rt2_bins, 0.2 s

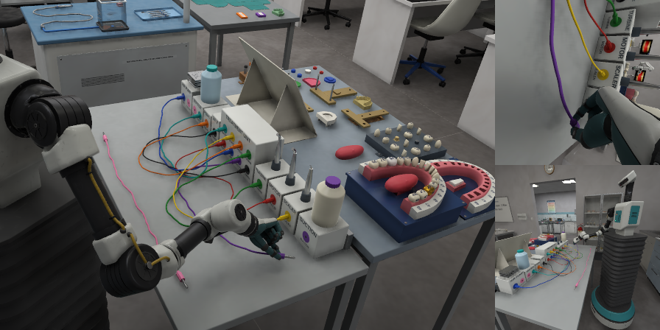R 388 -535 47, 11 -71 -69, 93 33 -19, 1, tips 10 36 124, 16 60 126, 7 45 63, -10 43 55, -22 42 51. Base. Camera -540 -921 1022, 72 40 -57, 53 -84 9

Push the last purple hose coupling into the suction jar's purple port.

0 137 124 131 126 134 155 255 128 129 127 128 127 127 128 128 128 128 128 128 128 128 128 128 128 128
